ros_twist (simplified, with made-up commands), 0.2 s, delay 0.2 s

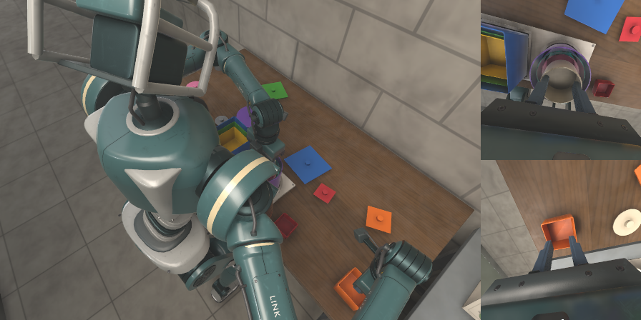R 167 -509 101, 0 0 -100, 98 -17 0, 32. L 260 -107 142, 0 0 -100, -16 -99 0, 46. Base. Camera -113 -370 811, 40 39 -83, 67 -74 -2

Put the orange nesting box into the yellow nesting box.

right_twist: {linear: {x: -0.001, y: -0.002, z: -0.012}, angular: {x: 0.00, y: 0.00, z: 0.00}}
right_gripper: {position: 0.032}
left_twist: {linear: {x: 0.000, y: 0.000, z: 0.000}, angular: {x: 0.00, y: 0.00, z: 0.00}}
left_gripper: {position: 0.047}
cmd_vel: {linear: {x: 0.000, y: 0.000}, angular: {z: 0.00}}
